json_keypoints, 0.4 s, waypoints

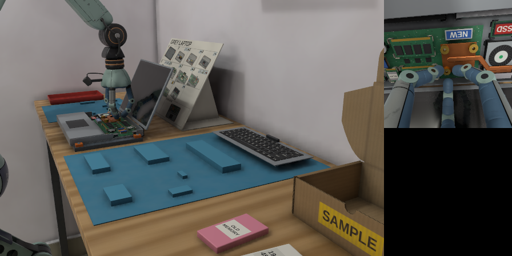R 400 16 43, 0 0 -100, 56 83 0, 17, tips 0 -16 146, 14 8 147, -14 8 146. Base. Camera 99 -1183 345, 41 87 -28, 90 -43 -2
{"arm": {"points": [399.9, 16.7, 162.8, 389.2, 0.9, 42.9, 409.9, 31.6, 42.7], "thumb": [0.0, -16.2, 146.4], "index": [14.5, 8.5, 146.7], "middle": [-14.2, 8.4, 146.4]}, "base": [0.0, 0.0, 0.000]}

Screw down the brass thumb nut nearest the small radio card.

{"arm": {"points": [398.8, 16.6, 162.8, 403.8, -2.5, 42.9, 392.4, 33.4, 42.7], "thumb": [0.0, -15.4, 146.6], "index": [15.3, 9.0, 146.3], "middle": [-14.9, 8.2, 146.9]}, "base": [0.5, -0.2, -0.001]}
